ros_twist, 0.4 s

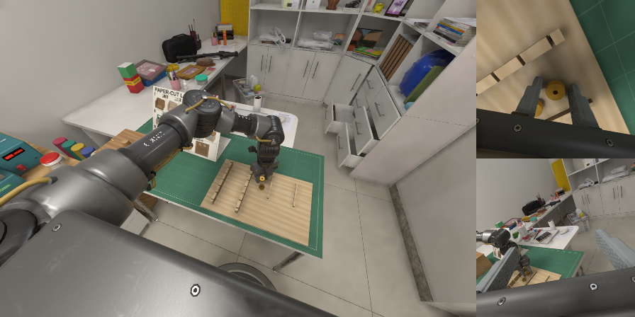R 414 -438 383, 83 56 -7, 54 -83 -15, 110. L 552 47 19, 1 -1 -100, 69 -73 1, 38. Base. Head 18 49. Camera 124 24 644, 62 20 -76, 31 -95 0

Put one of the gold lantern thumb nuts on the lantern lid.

right_twist: {linear: {x: 0.000, y: 0.000, z: 0.000}, angular: {x: 0.00, y: 0.00, z: 0.00}}
right_gripper: {position: 0.110}
left_twist: {linear: {x: 0.000, y: 0.000, z: 0.000}, angular: {x: 0.00, y: 0.00, z: 0.00}}
left_gripper: {position: 0.000}
cmd_vel: {linear: {x: 0.000, y: 0.000}, angular: {z: 0.000}}
head: {pan: 0.00, tilt: 0.00}
